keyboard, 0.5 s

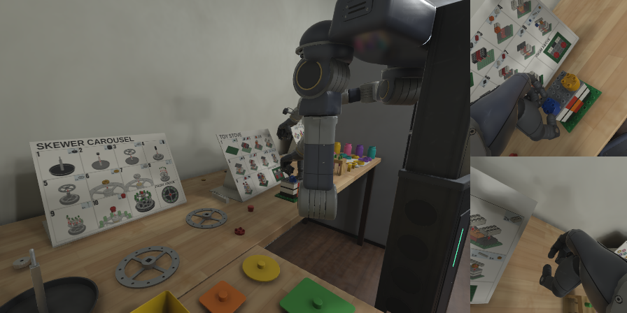R 283 177 1264, 0 100 0, -53 0 85, 5, tips 18 32 107, 18 62 108, 7 44 74, -10 40 66, -21 39 60. L 248 282 890, -1 100 2, 42 2 -91, 21, tips 16 -21 106, 17 -72 107, 6 -44 74, -10 -41 64, -22 -39 59. Base. Camera 373, 1 21 98, 100 -2 0

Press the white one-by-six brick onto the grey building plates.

L> a27 r57 w21 i1 e4 l1 x9 thumb 1 -5 0 index 1 4 -1 ring 0 1 1 little 0 0 -1
